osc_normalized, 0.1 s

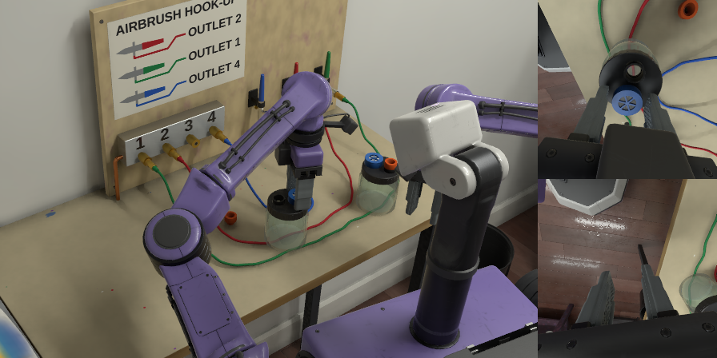R 321 -180 141, 0 -1 -100, 86 51 0, 35. L 481 -20 109, -1 0 -100, 97 -23 -1, 46. Base. Camera -520 577 1023, 70 -37 -61, -44 -90 5

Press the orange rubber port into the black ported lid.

[0.000, 0.000, 0.000, 0.000, 0.000, 0.000, 0.26, 0.001, 0.001, 0.029, 0.000, 0.000, 0.000, 0.02, 0.000, 0.000, 0.000]
